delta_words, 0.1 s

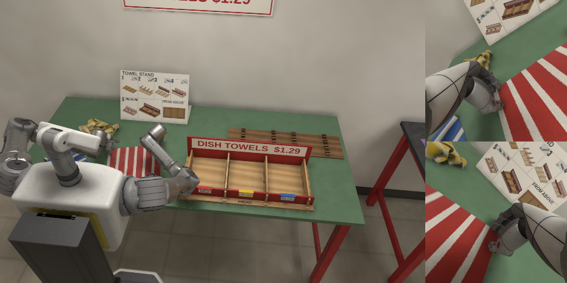R -294 1343 1346, 0 100 1, -17 0 99, 28, tips 15 29 134, 25 73 135, 7 73 135, -10 44 71. L -551 1345 1303, 0 100 0, 17 0 -99, 28, tips 15 -28 134, 25 -72 136, 7 -73 136, -11 -43 72. Base. Camera 1363, 1 70 72, 100 -1 0

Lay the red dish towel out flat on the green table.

R down 3 open 1t499500500i500500500m500500500r500500500 L down 3 tipaway 0 open 1t500500500i500500500m500500500r500500499 B500500500
